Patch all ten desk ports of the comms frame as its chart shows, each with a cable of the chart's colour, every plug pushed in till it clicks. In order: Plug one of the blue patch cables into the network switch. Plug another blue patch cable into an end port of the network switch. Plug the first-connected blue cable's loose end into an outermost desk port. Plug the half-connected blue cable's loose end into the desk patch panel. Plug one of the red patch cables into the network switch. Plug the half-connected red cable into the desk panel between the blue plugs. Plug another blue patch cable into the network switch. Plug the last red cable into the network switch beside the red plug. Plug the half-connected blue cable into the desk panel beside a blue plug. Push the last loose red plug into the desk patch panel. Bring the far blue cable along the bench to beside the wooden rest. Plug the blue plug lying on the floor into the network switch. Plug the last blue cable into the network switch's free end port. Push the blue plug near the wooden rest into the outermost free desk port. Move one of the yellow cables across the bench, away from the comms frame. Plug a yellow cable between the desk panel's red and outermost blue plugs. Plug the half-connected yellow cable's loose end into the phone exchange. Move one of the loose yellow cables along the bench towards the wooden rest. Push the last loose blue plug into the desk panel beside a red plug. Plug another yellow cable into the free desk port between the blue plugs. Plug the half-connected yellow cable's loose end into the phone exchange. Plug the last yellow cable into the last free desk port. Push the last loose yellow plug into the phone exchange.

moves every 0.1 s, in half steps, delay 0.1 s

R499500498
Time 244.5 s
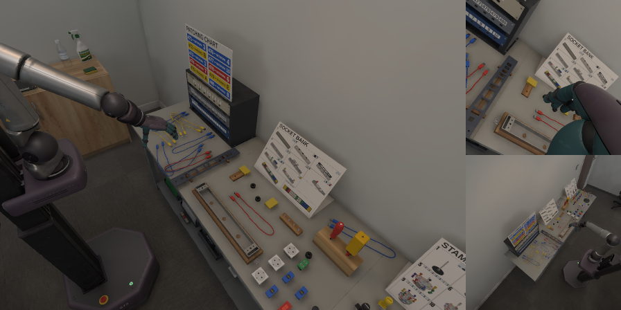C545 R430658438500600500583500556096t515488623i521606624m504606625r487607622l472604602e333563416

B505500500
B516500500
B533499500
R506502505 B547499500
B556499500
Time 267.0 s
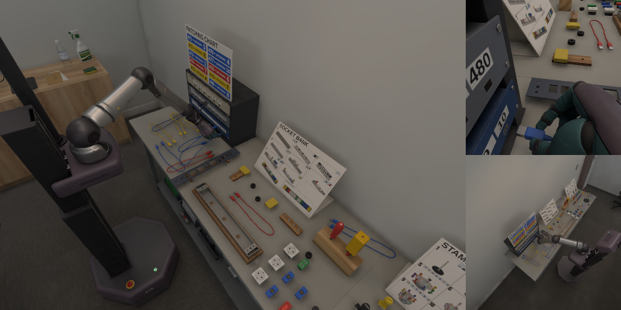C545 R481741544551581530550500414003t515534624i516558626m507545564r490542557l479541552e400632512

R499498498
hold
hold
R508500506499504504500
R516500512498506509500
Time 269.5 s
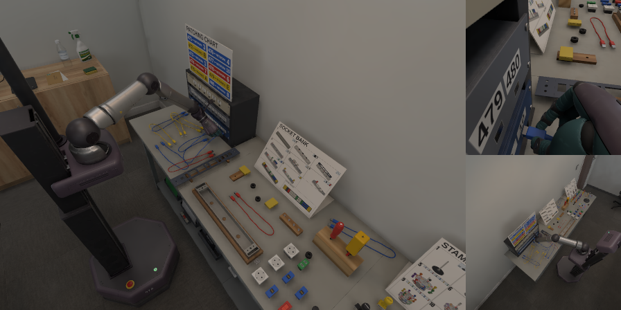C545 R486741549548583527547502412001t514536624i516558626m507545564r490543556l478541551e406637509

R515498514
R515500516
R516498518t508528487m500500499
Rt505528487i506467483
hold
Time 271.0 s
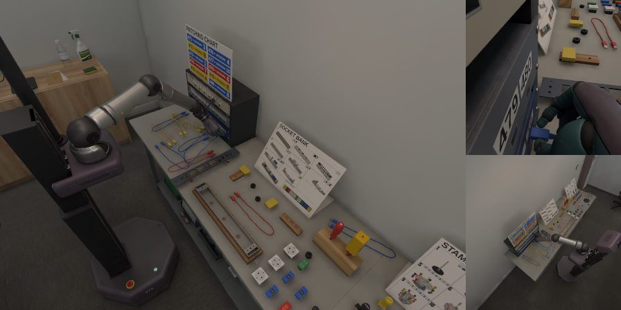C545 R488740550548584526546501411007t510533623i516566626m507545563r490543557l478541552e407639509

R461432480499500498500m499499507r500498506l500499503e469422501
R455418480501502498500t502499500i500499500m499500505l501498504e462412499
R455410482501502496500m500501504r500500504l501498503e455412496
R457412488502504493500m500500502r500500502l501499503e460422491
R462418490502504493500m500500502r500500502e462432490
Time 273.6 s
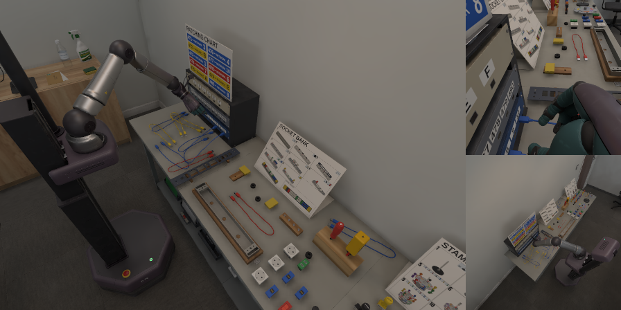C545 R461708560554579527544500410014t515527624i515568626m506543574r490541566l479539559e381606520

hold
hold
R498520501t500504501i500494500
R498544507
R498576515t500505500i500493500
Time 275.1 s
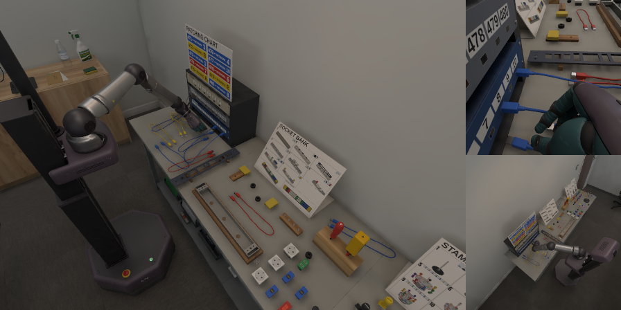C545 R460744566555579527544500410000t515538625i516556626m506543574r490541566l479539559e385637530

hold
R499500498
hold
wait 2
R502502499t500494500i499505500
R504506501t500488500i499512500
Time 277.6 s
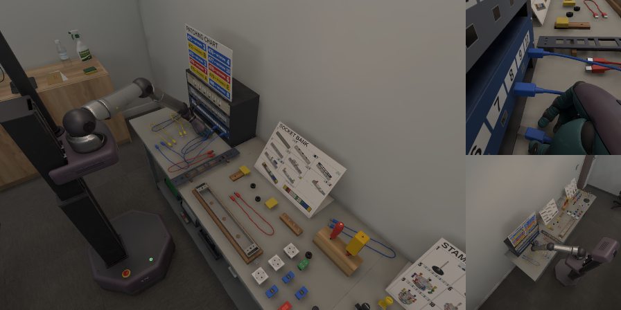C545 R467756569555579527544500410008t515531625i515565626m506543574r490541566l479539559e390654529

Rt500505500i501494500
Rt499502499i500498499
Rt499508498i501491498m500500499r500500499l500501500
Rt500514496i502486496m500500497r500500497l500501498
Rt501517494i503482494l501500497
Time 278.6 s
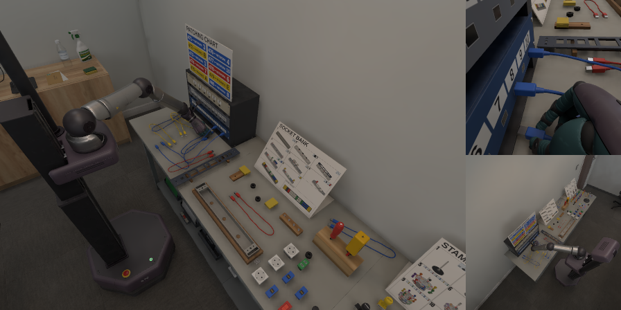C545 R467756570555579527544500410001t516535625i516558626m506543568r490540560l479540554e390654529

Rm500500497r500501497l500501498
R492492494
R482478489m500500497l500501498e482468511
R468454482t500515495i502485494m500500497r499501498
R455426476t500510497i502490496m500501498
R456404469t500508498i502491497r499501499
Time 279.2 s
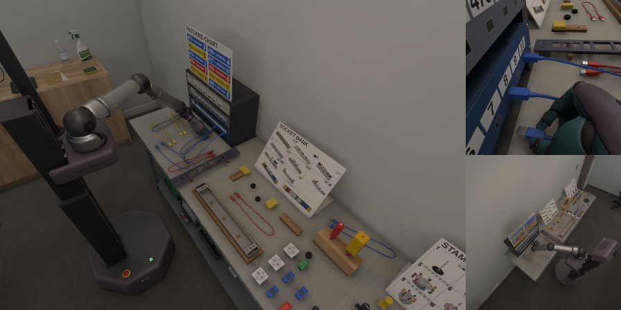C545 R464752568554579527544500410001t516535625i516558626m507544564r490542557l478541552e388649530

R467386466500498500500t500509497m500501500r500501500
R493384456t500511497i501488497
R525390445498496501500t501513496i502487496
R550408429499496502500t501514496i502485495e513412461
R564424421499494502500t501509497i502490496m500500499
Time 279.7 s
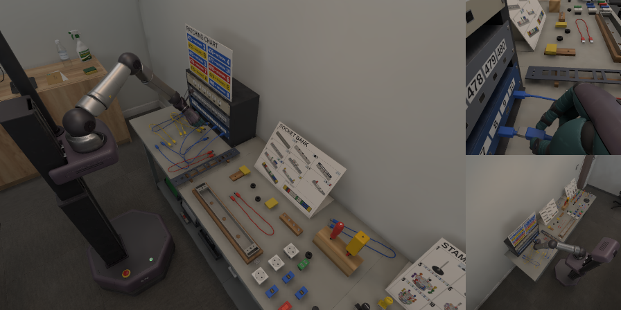C545 R461729559554579528546500411002t515535625i516558626m507545563r490543556l478541551e384623527

R564440421499494502500t501509498i501491497m499500500
R560452426498494501500m500500501
R556468442498496501500r500500501l500500501
R552484464
R546498485500498500500
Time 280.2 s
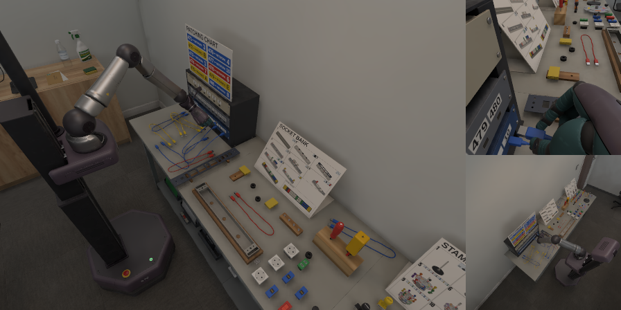C545 R475718545552580529549500413002t515534625i516559626m507545564r490543557l478541552e388610519

R536506502
R523506506
R510502505
hold
hold
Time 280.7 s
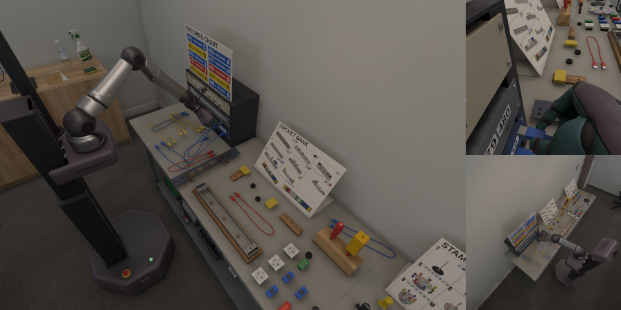C545 R481719545552580529550500413002t515535625i516559626m507545564r490543557l478541552e393612517

hold
R507498502502502506500
R515498508503502512500
R519496509
R515498508
R510498507
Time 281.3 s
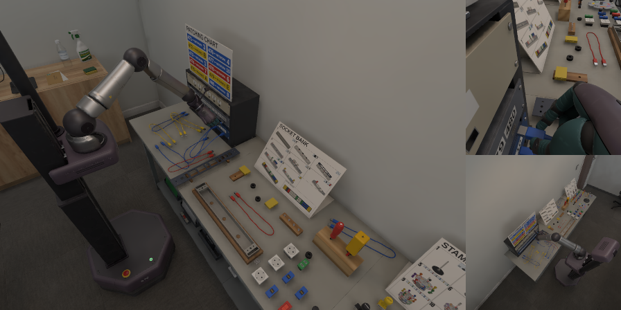C545 R483719546548582530549503413002t515535625i516559626m507545564r490543557l478541552e396612515

R508498506
hold
R504498499
hold
hold
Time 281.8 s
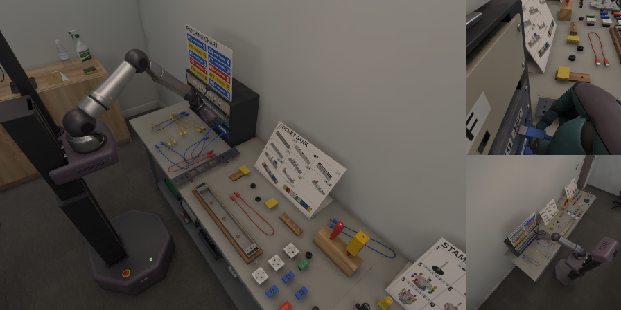C545 R484719548548583530549503413002t515535625i516559626m507545564r490543557l478541552e398613515

Rt501509497i502489497
Rt501511496i502488496r500500499
Rt501515495i503483494
Rt502523491i504475489
Rt504531486i506468484l501500499
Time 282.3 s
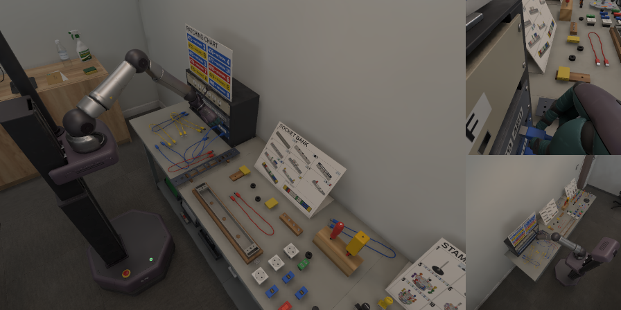C545 R485719548548583530549503413002t515535625i516559626m507545564r490542557l478541552e398614515

Rt504533485i506466482m500500499
Rt504532485
R502498501t504528488i505471486r500501499l500501499
R506498505t503520493i504479491m500500499
R509498508t503516494i503482493
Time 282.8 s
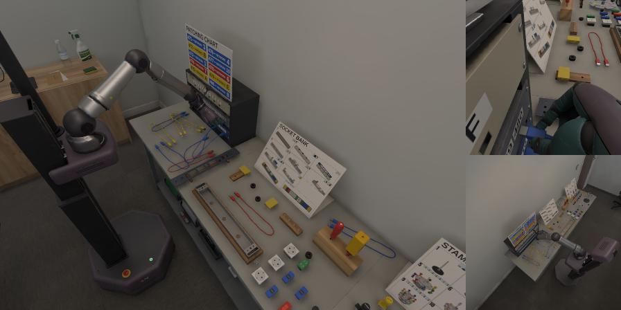C545 R485719548548583530549503413001t514536624i516558626m507545563r490543556l478542551e398614515

R509500510t503519493i503478491
R510500512t504522491i504475489
R510500512t504525490i505472487
R512498513t505528488i506469485
R513500515t506531485i507466482
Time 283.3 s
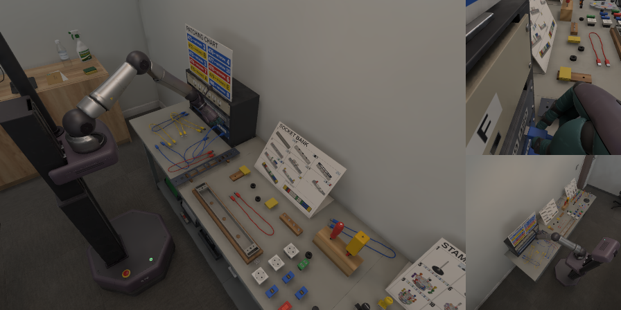C545 R486719549548583529548503413001t513536624i516559626m507545563r490543556l478542551e399615515

R515500516
R514500519t508530486
hold
Rt507530486
R508500512
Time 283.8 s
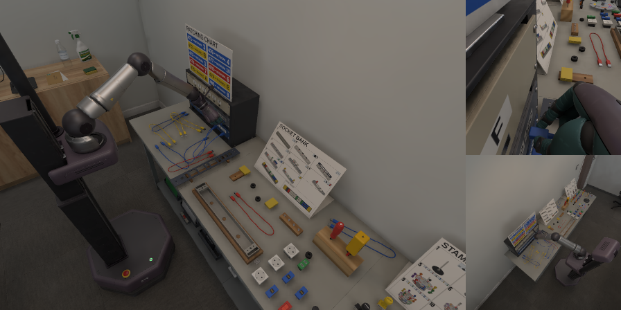C545 R487719550548583529548503412000t511538623i515560626m507545563r490543556l478542551e400617515

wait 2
R503500503502500499500t505520492i504476490e495502506
R499498498500500500500t501505499i501494499
R499498496t500498500i497501500
R499496496t500496500i495503499
R491486490t501493500i498505499m500500501r500499501l500499501
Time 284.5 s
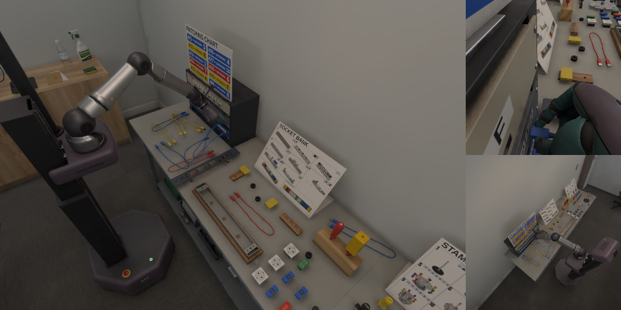C545 R488718550548583529548503412001t510538623i517562627m507545563r490543556l478542551e399616515

R479468485t503491501i499505499m500499505r500498504l500498503
R472454481t503494501i499503499m500499504r500499503l501497504
R468450482i500500499m500499507r500499506l501498505
R466460485t502500500
R468470489499498498500t501500500i500498500m499501504
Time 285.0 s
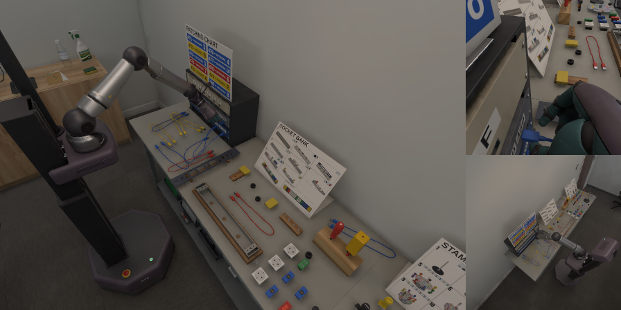C545 R483711548548583529548503412012t514528624i515567625m507543569r490541562l479539556e395607513

R477484492m499500502r500500502l500500502
R488492495m500500502r500500502
Rm500500502l500500502
Rm500500502r500500502
Rr500499501
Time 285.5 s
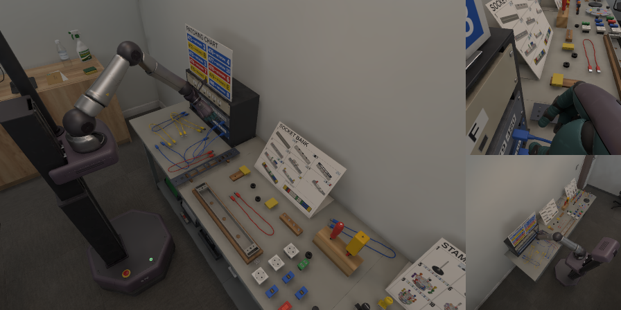C545 R479709547548583529549502413011t514528624i515565625m506543573r490541565l478539559e393605513

R495500497t501504500i501495500
R477506499502498499500
R454514499501496498500t500504500i500495500
R425528501501494496500t500504500i500495500e452498529
R409542502500494494500t500504500i501495500e440506538
R401558502500494494500t500504500e437520548
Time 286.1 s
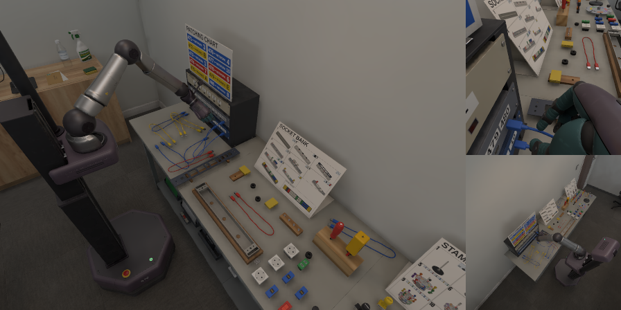C545 R471712547549582531551502414002t515534624i516558626m506543574r490540566l478539559e386604516

R407572502501494496500t500501500i500499500e444534550
R426586503501494496500t501506498i501492497m500500499r500500499l501500499
R449594503t500502500i500499500m500500501r500500501l501500500
R472594504t500505498i501495498m500500499r500500499
R487588504t501511496i502490496m500500497r500500497l500500498
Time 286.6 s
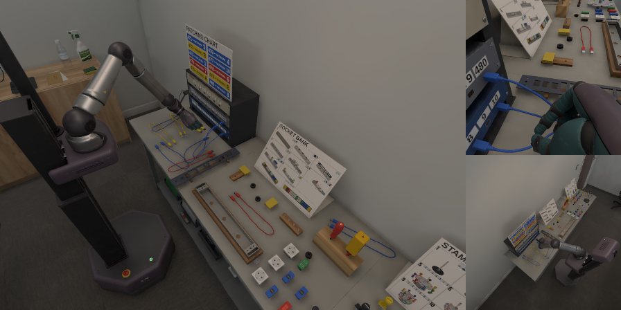C545 R455727548550580533554500416000t516539623i517552624m506543574r490540565l479539559e378612525

R494576502502498499500t499498501i499502501m500501500r499500500l500500501
R494564502t500500501i499500500m500501500r499500500l500501500
R496550501t500501500m500500499r500501499l500501499
R496538501t500499501i500502501m500500501r500500501l500500501
R498522499
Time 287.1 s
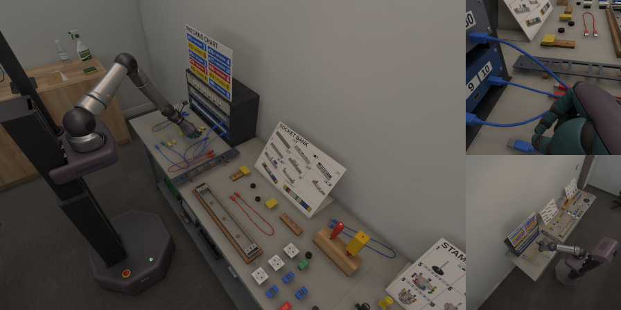C545 R453743549551579534555500417000t515539624i517553625m506544572r490540564l479540558e378625530

Rr500500502
R499500498500500500500m500500501
hold
hold
R501502498500498500500t500496500i499505500
R504506499t500488499i498512499
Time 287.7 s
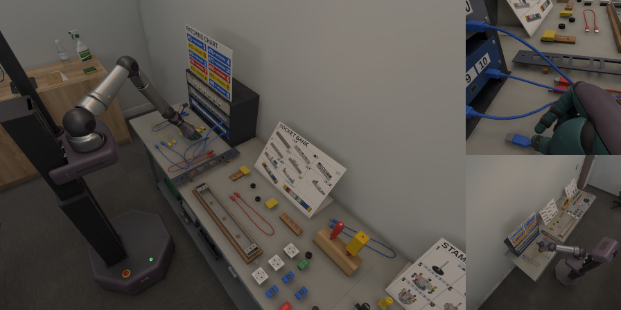C545 R453746550551579534555500417000t515538625i516555626m506544574r490540566l479539560e379628531

R504510499500496500500
R506512500500496500500t500493500i499507500
R512520505e502528506
R520528511
R523534514
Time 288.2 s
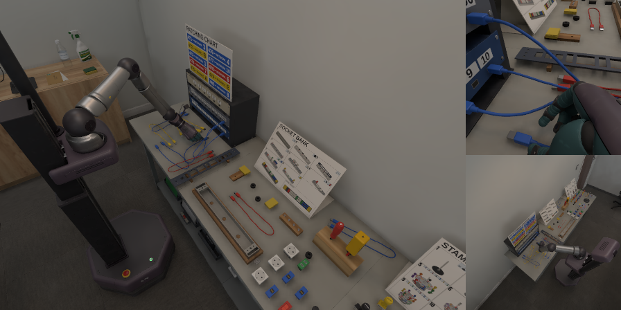C545 R455750551550580535557500418014t515526625i515567625m506544574r490540566l479539560e379631532

R523534514
R517526510
R512520507
hold
hold
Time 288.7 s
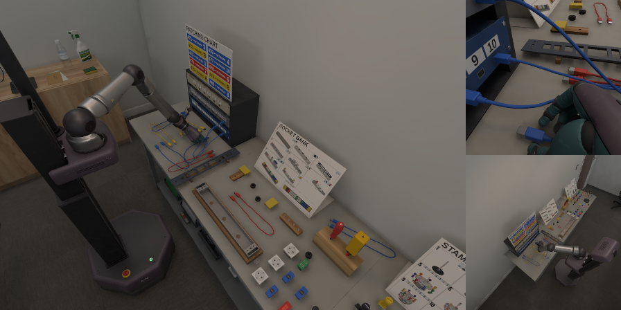C545 R459756553550580535557500418014t515527625i515567626m506544574r490540566l479539560e382639532

hold
Rt499507500i500494500
hold
Ri501494500
Rt499506500i501494500
Rt499506500i501494500
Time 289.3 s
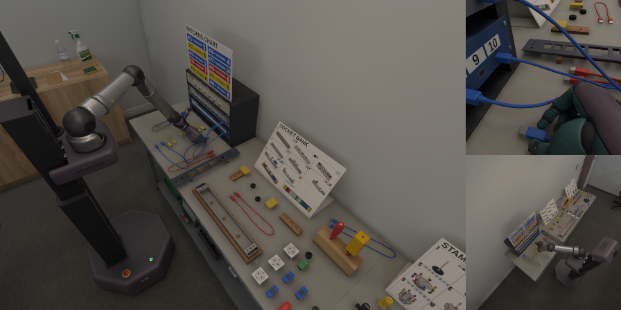C545 R459756554550579535557500418005t516532625i516561626m506544574r490540566l479539560e383639532

Rt499503499i500498499
Rt499507497i501493497m500500499r500500499l500500499
Rt500513495i502488495m500500497r500500497l501500497
Rt500517494i502485494
Rm500500497r500500497l501500497
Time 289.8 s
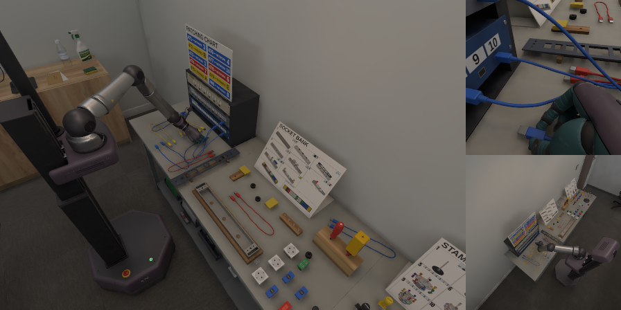C545 R459756554550579535557500418002t517534625i516558625m506544573r490540565l479539559e383639532

Rm500500497r500500497l501500497
Rm500500497r500500497
Rm500500497r500500497l500500498
hold
R499498496m500500497r500501497l500500498
R491486490
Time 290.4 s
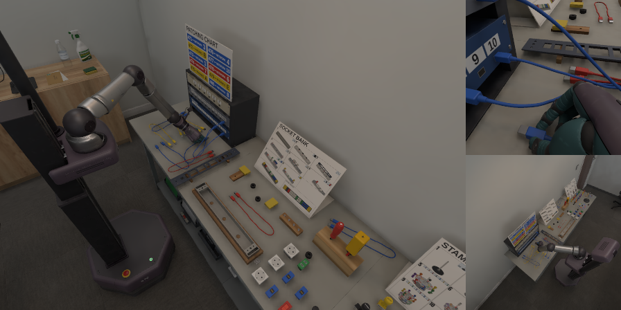C545 R459756554550579535557500418002t517534624i516558625m506544568r490540560l479539554e383639532

R480468483m500500497l500501498
R466442477t500511497i502490497m500500497r500501499
R456422469t500507498i501494498l500501499
R454402472m500500499r499502499l500501500e457404490
R463390480500502500500t500508498i501492498m500500501r499501500
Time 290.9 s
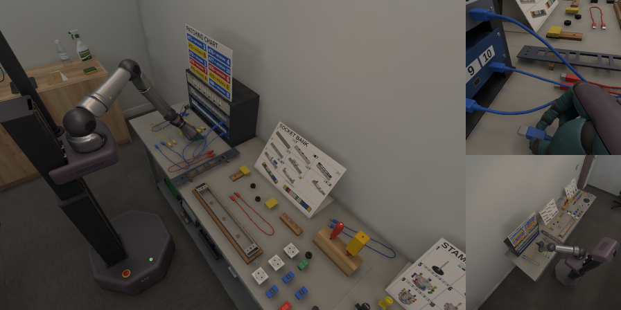C545 R454748550550579535557500418002t516534625i516559625m507544563r490541557l478540552e379630532

R481386508500504500500t500510497i501490497
R499392538498508501500t501511497i502489497m500501500r500501500
R517408564499510502500t501513496i502487496m500501499r500501499l500501499
R527428578499512502500t501514495i502486495
R536446575499510502500t501512496i502487495
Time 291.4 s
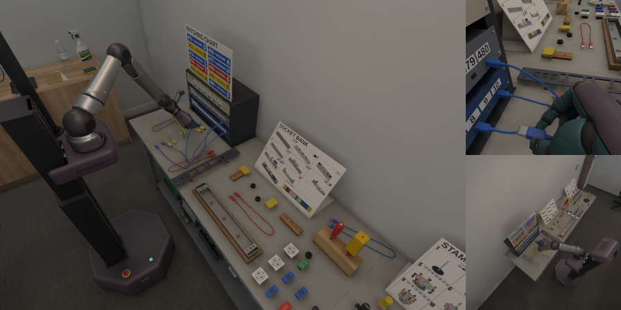C545 R450726554551580533555500416002t515535624i516559626m507545563r490543557l478541552e376611525

R540460565t501507498i501492497
R542476552500504500500i501493498l501500501e524528503
R541490540500502500500t501507498m500499501r500500501l501499501e521536508
R534500530
R526506517r500499501
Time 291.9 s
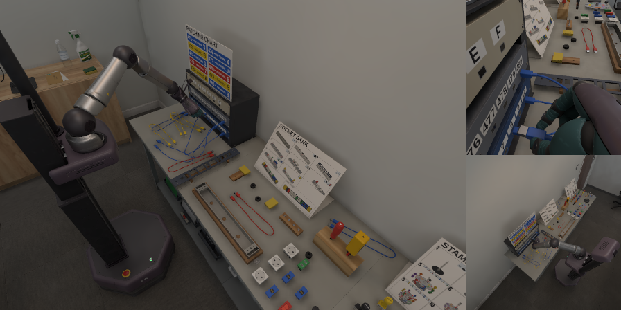C545 R459718568551581529550500413003t515535624i516559626m507545563r490543556l478542551e382615525

R515504508
hold
hold
hold
hold
